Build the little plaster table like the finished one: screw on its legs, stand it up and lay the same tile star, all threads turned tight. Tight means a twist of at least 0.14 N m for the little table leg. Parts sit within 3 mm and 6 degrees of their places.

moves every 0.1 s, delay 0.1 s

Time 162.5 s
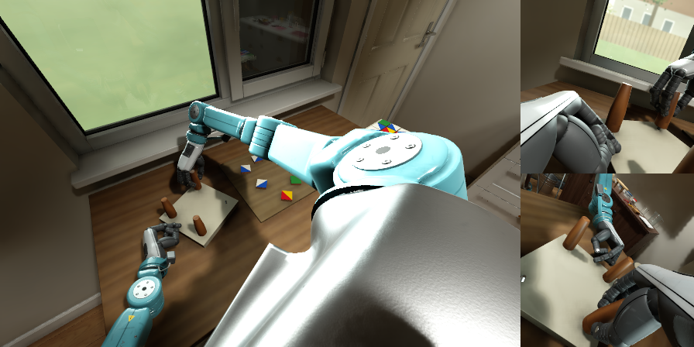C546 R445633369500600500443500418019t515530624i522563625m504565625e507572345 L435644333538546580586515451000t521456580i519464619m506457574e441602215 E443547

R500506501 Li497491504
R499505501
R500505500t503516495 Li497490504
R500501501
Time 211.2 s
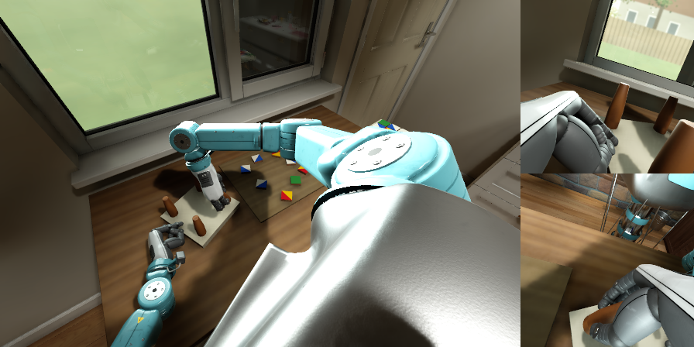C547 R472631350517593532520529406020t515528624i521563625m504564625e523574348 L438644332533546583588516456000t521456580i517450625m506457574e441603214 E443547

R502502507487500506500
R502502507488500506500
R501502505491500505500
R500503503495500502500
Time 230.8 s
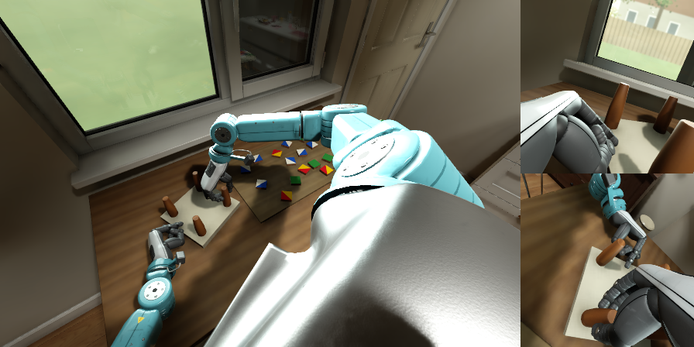C547 R472631353527595514415530457019t513529624i521564625m504564624e548567350 L438644332533545583588516456000t521456580i517450625m506457574e441603214 E443547

R498501502500557501500
R499501502500557500500
R499501502500557499500e499505499
R499501502500558499500
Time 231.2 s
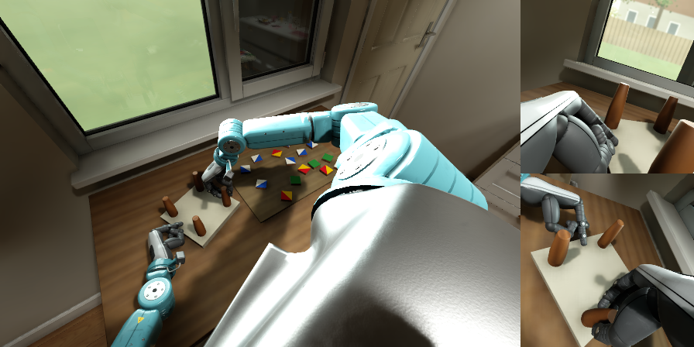C547 R472631353527596490410529533019t513530624i522563625m504564624e552566349 L438644332533546583588516456000t521456580i517450625m506457574e441603214 E443547

R500501501500558500500
R500501501501557500500
R500501501500557499500
R500501501500553499500t503509498i499495499m500497500 Li497490502
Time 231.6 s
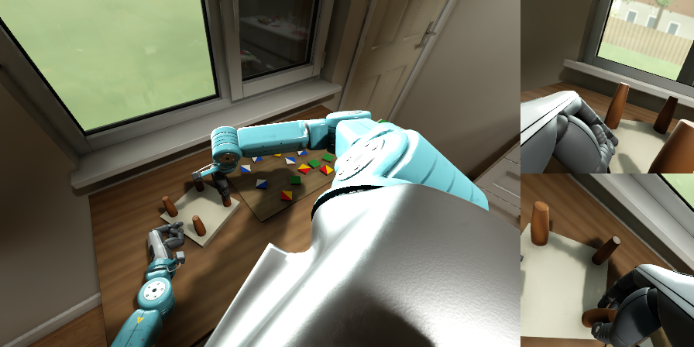C547 R472631353510596473464529589018t514530624i522563625m504565624e549571348 L438644332533546583588516456000t521456580i517450625m506457574e440603214 E443547

R500501500500543499500t500501500i500499500m500499500
R500501500500529499500t500499500i500501500m500501500
R499502500500514499500t500498500i500501500m500502500
Rt500498500i500502500
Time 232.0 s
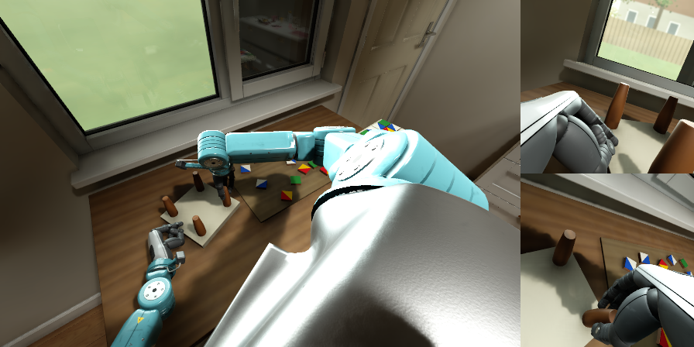C547 R472631353493596472522529593021t513529624i522564625m504566625e543578346 L438644332533546583588516456000t521456580i517450625m506457574e441603214 E443547

Rt500497500i500503500m500502500
R500501500500500500500t501495500i500506500m500505500
Rt501495500i499506500
Rt501496500i499504500
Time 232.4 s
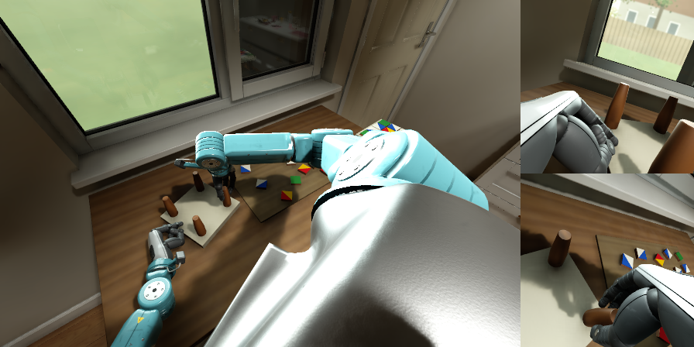C547 R471631353492596472526529592028t513526624i522568625m504569625e542579346 L438644332533546583588516456000t521456580i517450625m506457574e441603214 E443547

hold
hold
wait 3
R499501501499487500500
R498501500499473500500e511486506
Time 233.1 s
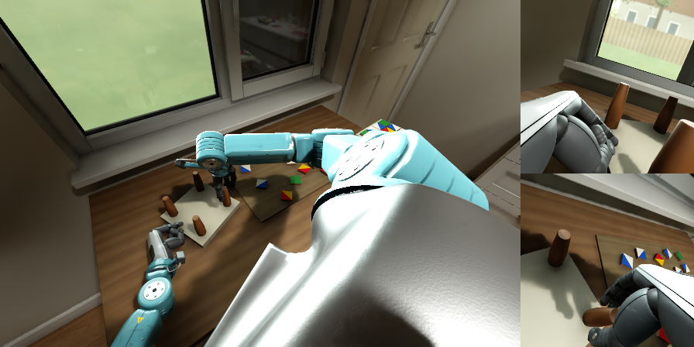C547 R472631353492596473526529592035t514522624i521572625m504572625e542579346 L438644332533546583588516456000t521456580i517450625m506457574e441603214 E443547

R498501500500459500500
R497500499500449500500
R497501499500444500500
R498501499500443500500
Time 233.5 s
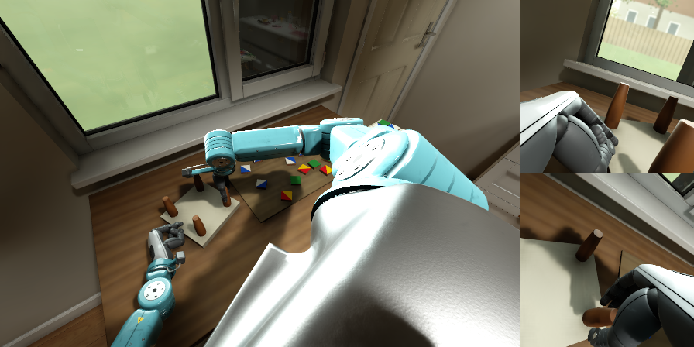C547 R472631353508596472474529592035t514522624i521572625m504572625e547573348 L438644332533546583588516456000t521456580i517450625m506457574e441603214 E443547

R499501499500443500500
R498500498499443500500
R498500498499443500500
R500501499500443500500
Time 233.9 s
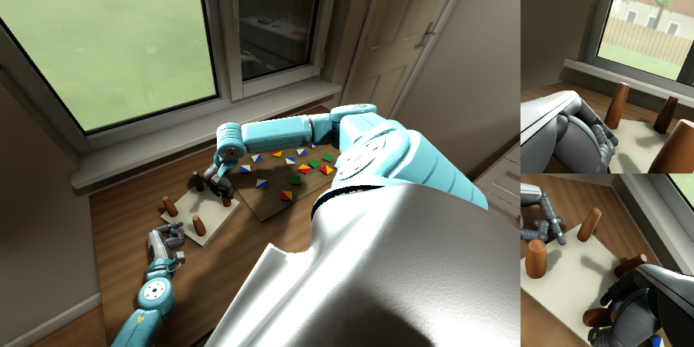C547 R472631352526596487415529544035t514522624i521572625m504572625e552566350 L438644332533546583588516456000t521456580i517450625m506457574e441603214 E443547

R500501499500442500500
R501501498500442500500
R501501498500442500500
R501500499500442500500
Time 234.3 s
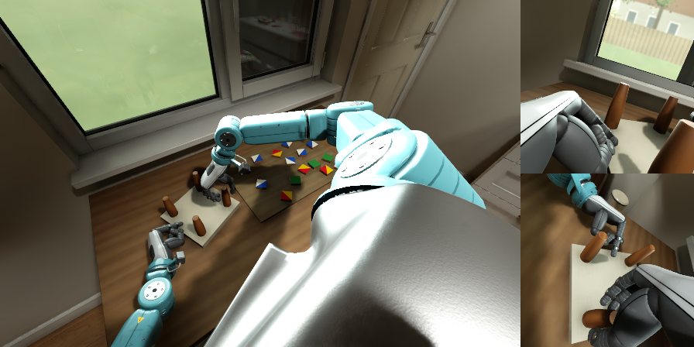C547 R472631352527596510410529467035t514522624i521572625m504572625e549566351 L438644332533546583588516456000t521456580i517450625m506457574e441603214 E443547

R501501500499442500500
R502501501500443500500
R502501501500443500500
R502500502500442500500t501502500i500498500m500498500
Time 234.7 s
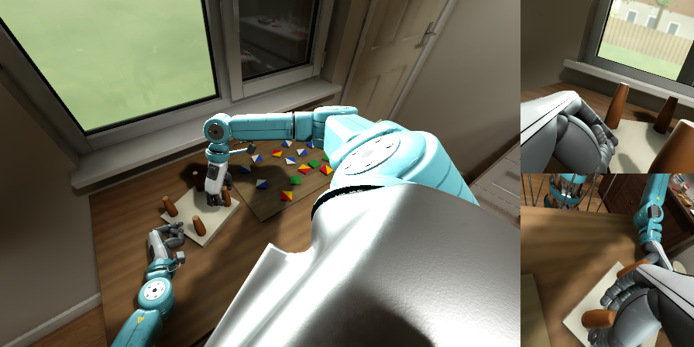C547 R473631352511596527464529411035t514522624i521572625m504572625e541569351 L438644332533546583588516456000t521456580i517450625m506457574e441603214 E443547

R501501502500442500500t501508500i500493500m500492500e480499502
R501501503500445500500t501511500i500489500m500489500
R500501502500453499500t500502500i500499500m501500500 Li497490501
R500501502500465500500t500506499i500497499m501500500
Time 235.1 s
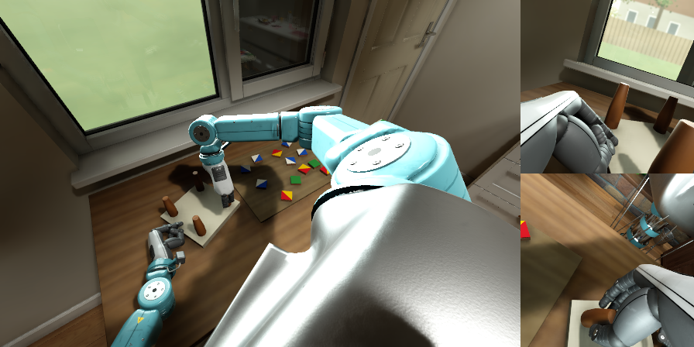C547 R473631353487596526541529413022t515528624i521566625m504565625e533569352 L438644332533545583588516456000t521456580i517450625m506457574e441603214 E443547

R499501501500480500500t501513496i500493497m500499498
R500501501500495500500t501516495i500490497m500495498
R499501500500512500500
R499501499500526500500t501515495i499489497m500496499
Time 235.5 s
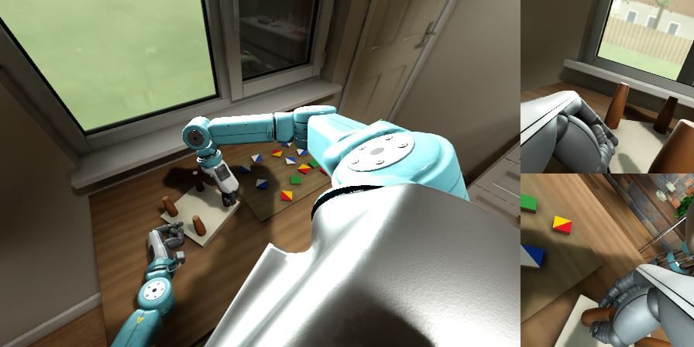C547 R473631353480596521567529431019t516530624i521565625m504564624e531568352 L438644332533546583588516456000t521456580i517450625m506457574e441603214 E443547

R498501499500541500500i499490497
R497501499500552500500t502516495
R497501499500556500500
R496501499500557500500
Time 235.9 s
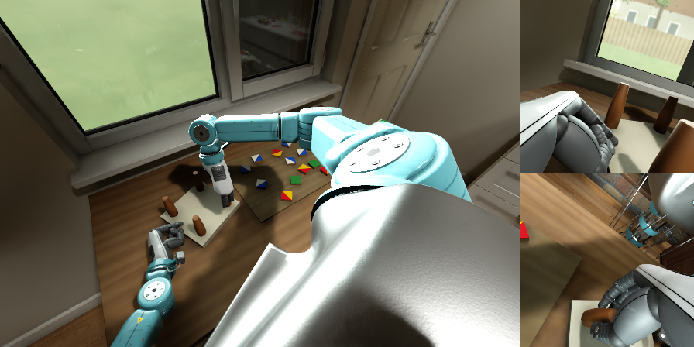C547 R473631353493596528521529407019t515530624i521564624m504564624e535569351 L438644332533546583588516456000t521456580i517450625m506457574e441603214 E443547

R496501500500557500500e521494500
R496501501500557500500e520491501
R497501501500557499500
R497501502500558499500
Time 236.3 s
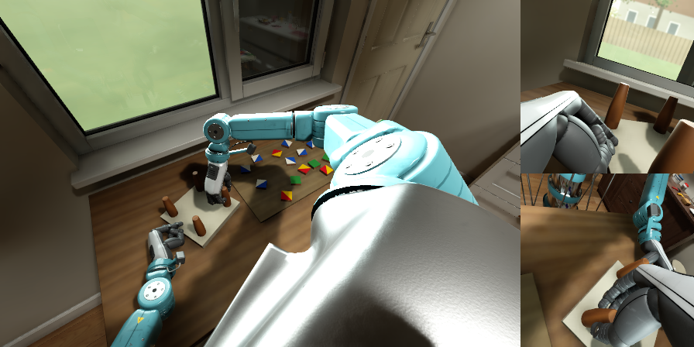C547 R472631352516596524446529421019t515530624i521564624m504564624e543567351 L438644332533546583588516456000t521456580i517450625m506457574e441603214 E443547

R498501502500558500500
R498501503500557500500
R498501503500557500500
R499501503500558499500
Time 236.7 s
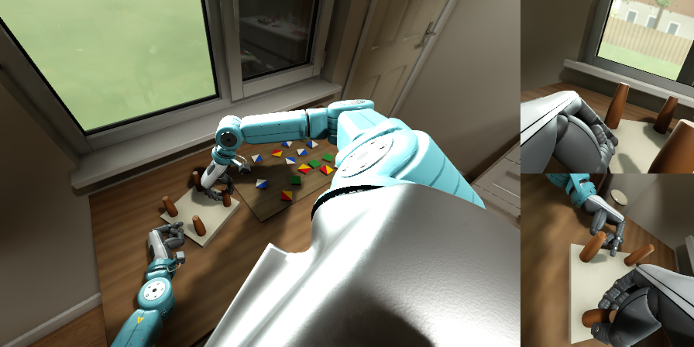C547 R472631352528596504405529486019t514530624i521563624m504565624e550565351 L438644332533546583588516456000t521456580i517450625m506457574e441603214 E443547

R500501503500558499500
R500502503500558499500
R501502503500558499500t504515495i499492498m501494498
R501501502500558499500
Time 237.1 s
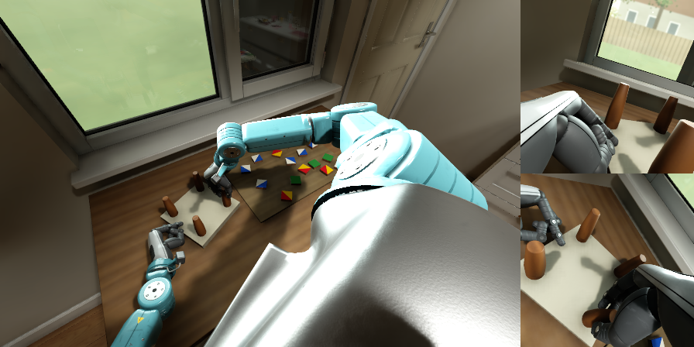C547 R472631353522596482426529561019t514530623i521563624m504565624e552567349 L438644332533546583588516456000t521456580i517450625m506457574e441603214 E443547

R502502502500558499500
R502502501500556499500t503511497i500493498m500495499
R502502501499547499500t501504499i500498499m500498499
R501502500499536499500t499499500i500501500m500501500e485512496
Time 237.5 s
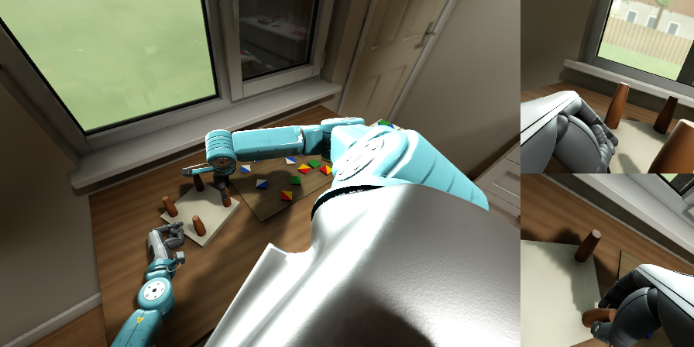C547 R472631353501596472494528596019t515531623i521564625m504565624e546575347 L438644332533546583588516456000t521456580i517450625m506457574e441603214 E443547

R500502500499520499500t500499500i500501500
R500501500500507499500t500498500i500502500m500502500
R500501500t500497500i500502500m500502500
Rt500496500i500504500m500504500
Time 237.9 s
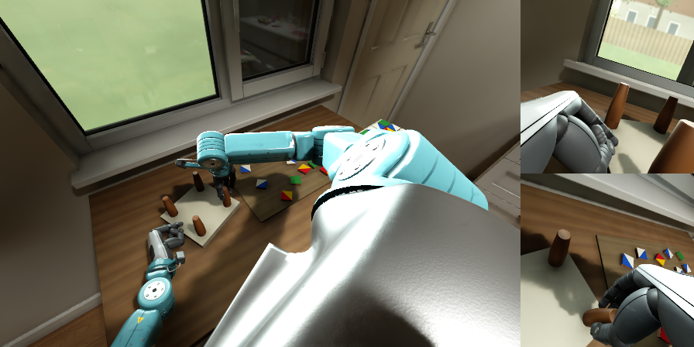C547 R472631353491596472526529592022t515529624i521566625m504567624e542578346 L438644332533546583588516456000t521456580i517450625m506457574e441603214 E443547

Rm500502500
R499501501499497499500
R499501502499485499500t500497500i500501500m500501500
R499500502500471500500t500497501i500501501m500501501
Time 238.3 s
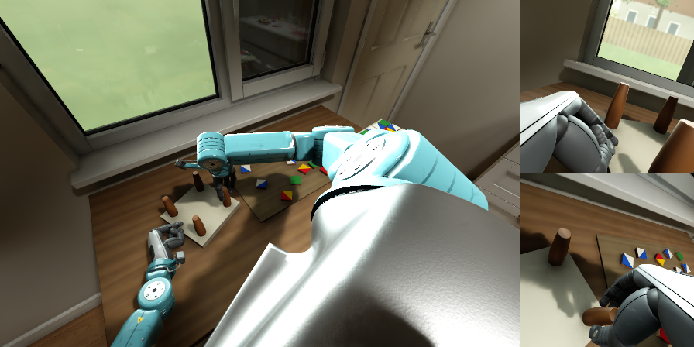C547 R472631353493596472524529593029t515525624i521570625m504570624e542578346 L438644332533546583588516456000t521456580i517450625m506457574e441603214 E443547

R498500501500457500500i500502501m500502501
R497501500500448500500
R497501499500444500500
R498501499499443500500
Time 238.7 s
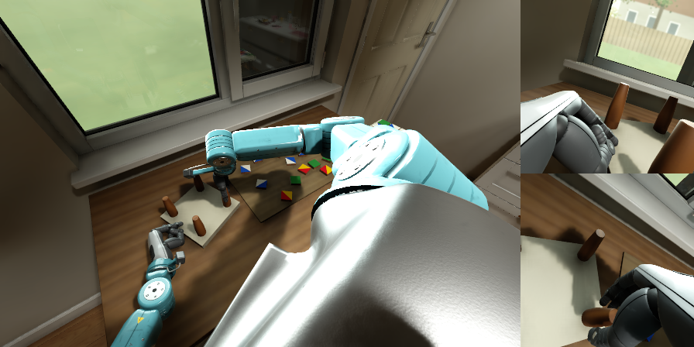C547 R472631353509596473471529591034t514522624i521571626m504572625e548572348 L438644332533546583588516456000t521456580i517450625m506457574e441603214 E443547

R499500499499442500500
R499500499500442501500
R499501498500443501500
R500501498500443500500
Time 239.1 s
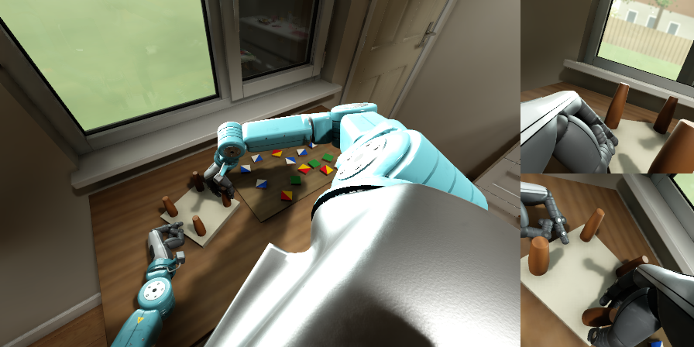C547 R472631353526596488413529540034t514522624i521572626m504572625e552566350 L438644332533546583588516456000t521456580i517450625m506457574e441603214 E443547

R500501499500443500500
R501501499500442500500
R501501499500442500500
R501500499500442500500
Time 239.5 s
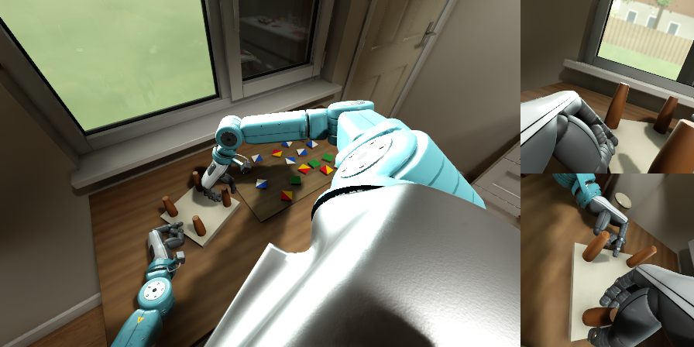C547 R472631353526596511412529463034t514522624i521572626m504572625e549566351 L438644332533546583588516456000t521456580i517450625m506457574e441603214 E443547

R501501499500442499500
R502501500500442499500e477503502
R502501501500443500500
R502500502500443500500t501505500i500495500m500496500
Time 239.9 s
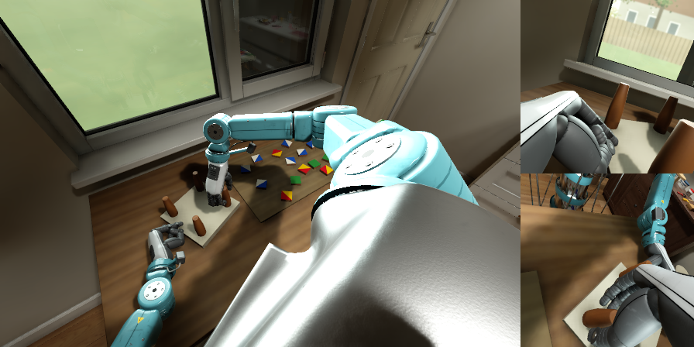C547 R473631353510596527468529410034t514522624i521572626m504572625e541568351 L438644332533546583588516456000t521456580i517450625m506457574e441603214 E443547

R501501502500443500500t501510500i500494500m500490500
R501501502500446500500t501506500i500493500m500489500
R500501503500455500500t500505500i500493500m500494500
R500501503500467499500t499502499i500498499m500499499
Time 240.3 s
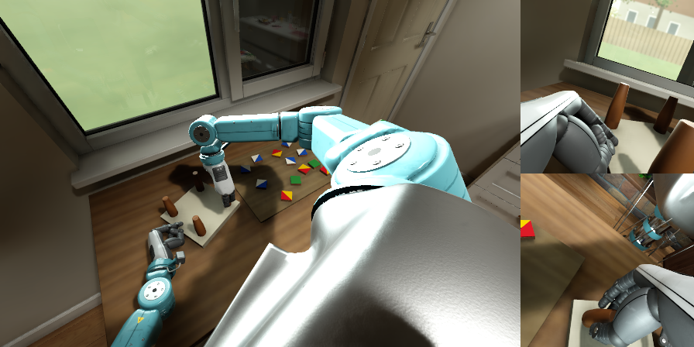C547 R473631353486596526543529415022t516529625i521566626m504565626e534569352 L438644332533546583588516456000t521456580i517450625m506457574e441603214 E443547

R499501502500483499500t499509497i499495498m501497498
R499501501500499500500t500516495i499491497m501495497
R499501500500515500500t500512497i499493498
R498501499501529500500t499511497
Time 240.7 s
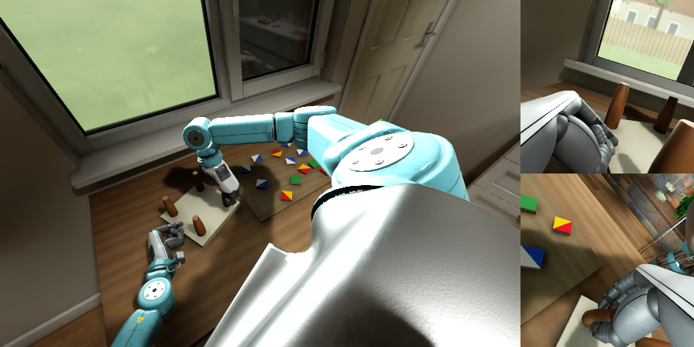C547 R473631353480596521566529430019t516530624i521563625m504565626e531569351 L438644332533546583588516456000t521456580i517450625m506457574e441603214 E443547

R497501499501543500500i500495498
R497501499500553500500e515498501
R496501500500557500500t501512497 Li497490502
R496501501500557500500t501513496i499494499m500493498
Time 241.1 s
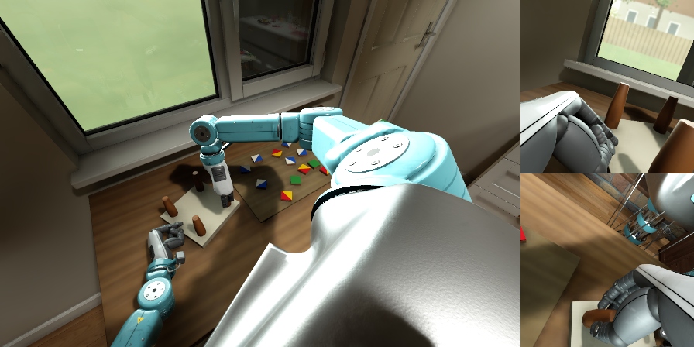C546 R473631353495596529518529406019t515530624i522563625m504565625e535569351 L438644332533546583588516456000t521456580i517450625m506457574e441603214 E443547

R496501501500557500500t501515495i499493498
R496501502500557500500t501517494i499492497m500492497
R496501503501557500500i499491497m500491497
R497501504501558500500t501514496i499493498m500492497 Li497490501
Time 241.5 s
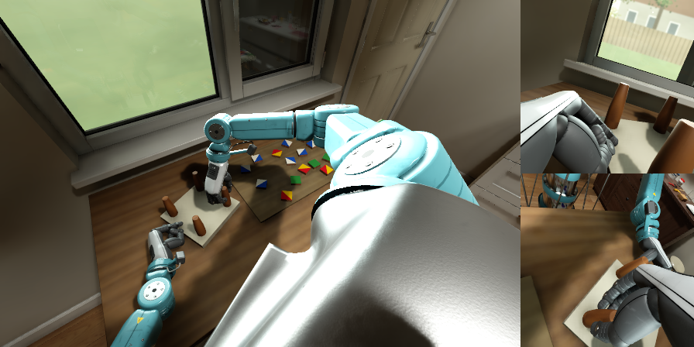C546 R473631352518596523443529423018t515531624i521563625m504566625e544567351 L438644332533546583588516456000t521456580i517450625m506457574e440603214 E443547

R498501504501558500500t501516495i499492498m501491497
R498501505500557500500
R499501505500557499500
R500501505500558499500
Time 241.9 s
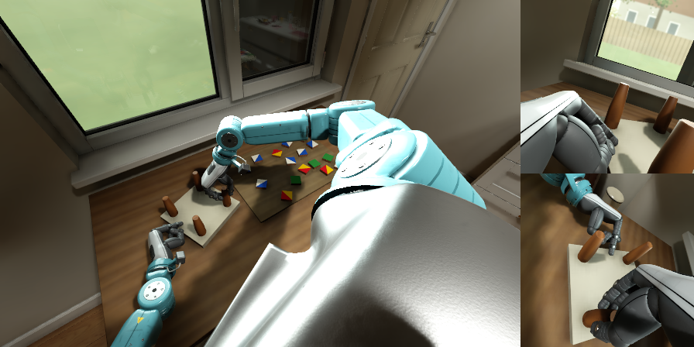C546 R472631352528596502405528490018t515531624i521563625m504566626e551565350 L438644332533545583588516456000t521456580i517450625m506457574e441603214 E443547

R501502505501558499500
R501502505501558499500e495507498
R502502504500558499500 Li497491501
R503501504500558499500
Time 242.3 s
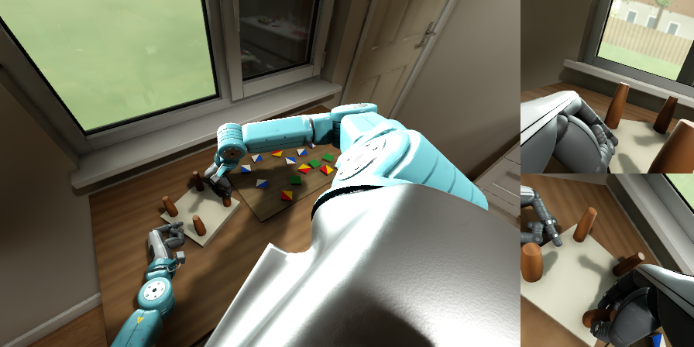C546 R472631353521596481428528564018t515531624i521563625m504566626e552567350 L438644332533546583588516456000t521456580i517450625m506457574e441603214 E443547

R503501503500558499500
R503501503499554498500t500510497i500494498m500494498
R503501502499545499500t500502500i500499500m500499500
R503501501500533499500t500499500i500501500m500501500
